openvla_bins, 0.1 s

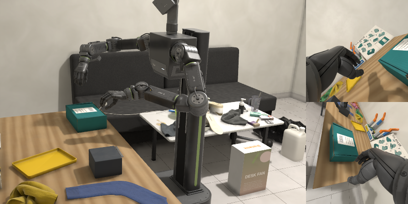R -407 -114 2078, -3 95 31, -23 29 -93, 51, tips 13 8 105, 18 71 105, 3 71 106, -10 71 102, -23 72 92. L -239 19 1751, -64 77 5, 71 57 41, 18, tips 13 -24 104, 17 -54 105, 3 -54 105, -10 -55 102, -23 -57 92. Base. Camera 1499, 3 -95 -31

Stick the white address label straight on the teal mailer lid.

128 128 128 128 128 128 160 128 128 128 128 128 128 128 128 128 128 128 128 128 128 128 130 127 127 128 128 128 68 128 131 128 128 125 128 128 125 128 128 125 128 128 125 128 128 128 128
